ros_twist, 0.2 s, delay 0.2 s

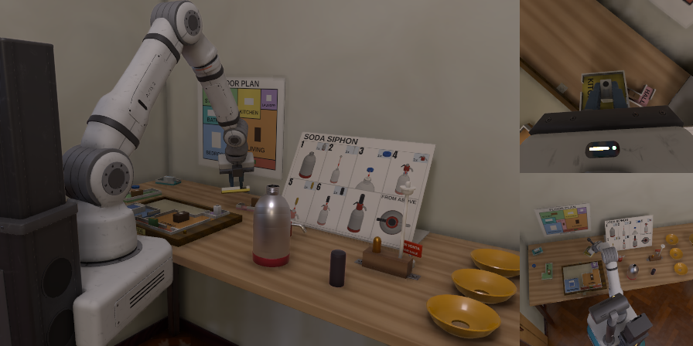R 654 -92 92, 52 17 -84, 40 -91 7, 19. Base. Camera -633 -532 422, 94 26 -21, 27 -96 2

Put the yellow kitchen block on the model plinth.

twist: {linear: {x: -0.088, y: 0.060, z: 0.002}, angular: {x: 0.17, y: -0.11, z: 0.68}}
gripper: {position: 0.000}
cmd_vel: {linear: {x: 0.000, y: 0.000}, angular: {z: 0.00}}
